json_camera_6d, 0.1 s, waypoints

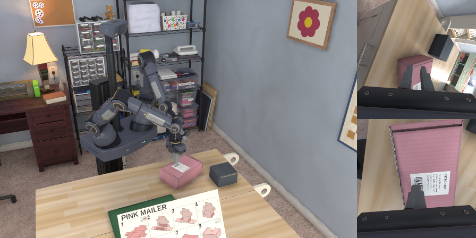R -13 238 1766, 2 90 44, 74 29 -61, 0. L 31 120 1890, 50 86 -8, 54 -38 -75, 16. Base. Camera 1120, 1 -89 -46
{"right": {"position": [-0.013, 0.238, 1.766], "rotation": [0.676, -0.334, 0.657, 0.737, 0.286, -0.612], "gripper": 0.000}, "left": {"position": [0.031, 0.120, 1.890], "rotation": [0.679, -0.332, 0.655, 0.540, -0.377, -0.752], "gripper": 0.016}, "base": [0.000, 0.000, 0.000]}

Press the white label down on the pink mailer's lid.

{"right": {"position": [-0.013, 0.252, 1.773], "rotation": [0.678, -0.344, 0.650, 0.735, 0.292, -0.612], "gripper": 0.000}, "left": {"position": [0.032, 0.120, 1.890], "rotation": [0.679, -0.332, 0.655, 0.541, -0.377, -0.752], "gripper": 0.016}, "base": [0.001, 0.000, 0.000]}
